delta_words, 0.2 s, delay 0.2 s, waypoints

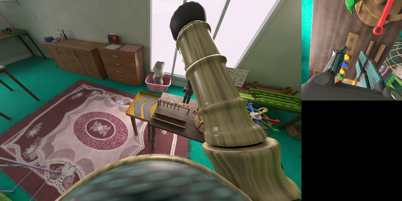R 329 674 657, 1 100 1, -34 1 -94, 38. Base. Head -8 46. Camera 871, 0 72 69, 100 0 0

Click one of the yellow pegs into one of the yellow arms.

R left 37 down 48 away 21 tipaway 0 B500500501 E501500
